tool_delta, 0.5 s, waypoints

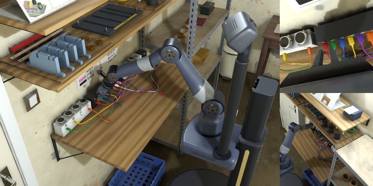R -243 1083 1393, -43 88 21, 46 1 89, 24. Base. Camera 2085, -1 60 80, 100 1 0

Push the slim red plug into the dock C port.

R452566463529499444505 B500500500
